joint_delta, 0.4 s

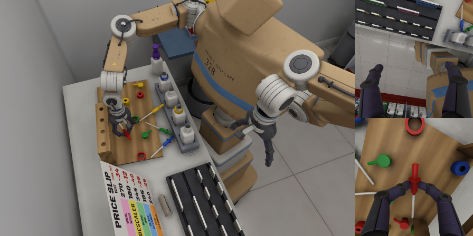R joints 94 14 -115 71 -63 13 149, 460 -169 908, 0 9 -100, 100 1 0, 10, tips 0 -13 145, 0 14 146. L joints 162 45 -110 138 -74 56 -87, 220 270 1206, 0 0 -100, 0 -100 0, 126, tips 0 75 146, 0 -74 147. Torso joints 564. Base. Camera 608 443 1876, -32 -46 -83, -82 57 0

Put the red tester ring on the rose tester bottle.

R468482489469518485486490t500514494i500478490 B500500500
